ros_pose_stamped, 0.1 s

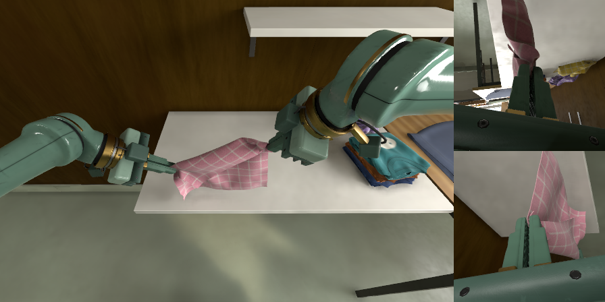R 443 -99 1012, 41 27 -87, -90 25 -35, 3. L 452 141 919, 22 -68 -70, 95 0 31, 3. Base. Head 0 48. Camera 184 0 1280, 67 0 -74, 0 -100 0
right_pose: {position: {x: 0.4435, y: -0.0986, z: 1.0118}, orientation: {x: -0.613, y: 0.747, z: -0.027, w: 0.255}}
right_gripper: {position: 0.0026}
left_pose: {position: {x: 0.4521, y: 0.1409, z: 0.9193}, orientation: {x: 0.692, y: 0.609, z: -0.153, w: 0.357}}
left_gripper: {position: 0.0026}
base: {forward: 0.0000, left: 0.0000, turn_left: 0.000}
head: {pan: 0.002, tilt: 0.836}

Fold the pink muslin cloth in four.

right_pose: {position: {x: 0.4458, y: -0.0986, z: 0.9960}, orientation: {x: -0.618, y: 0.740, z: -0.034, w: 0.263}}
right_gripper: {position: 0.0000}
left_pose: {position: {x: 0.4525, y: 0.1405, z: 0.9045}, orientation: {x: 0.692, y: 0.614, z: -0.143, w: 0.352}}
left_gripper: {position: 0.0000}
